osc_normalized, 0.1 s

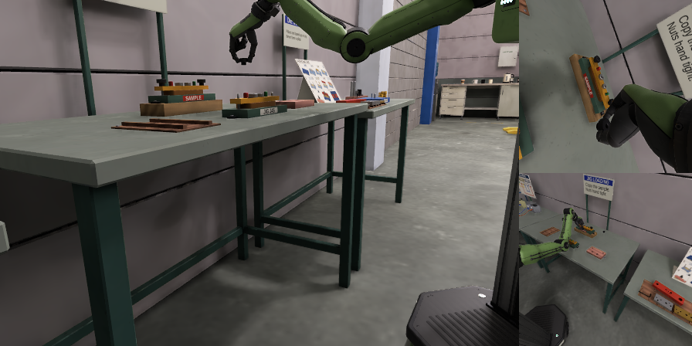R 651 -484 1028, -10 -41 -91, 98 -22 0, 12, tips 15 28 124, 15 66 125, 7 45 63, -10 43 55. Base. Camera 829 709 944, -18 -95 -24, -98 19 -2

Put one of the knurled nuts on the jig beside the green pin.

[-0.105, 0.106, -0.048, 0.000, 0.000, 0.000, 1.00, 0.000, 0.000, 0.000, 0.000, 0.000, 0.000, 0.000, 0.000, 0.000, 0.000, 0.000, 0.000, 0.000, 0.000, 0.000]
